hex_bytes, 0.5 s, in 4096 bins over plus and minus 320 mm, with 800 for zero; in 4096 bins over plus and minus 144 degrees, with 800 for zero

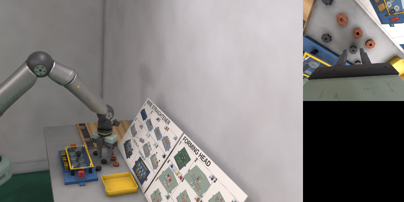R -168 783 1376, 0 100 0, 90 0 -44, 40. Base. Camera 807, 2 33 94, 100 -7 0

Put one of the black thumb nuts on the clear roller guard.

800800865800800800A3B800800800
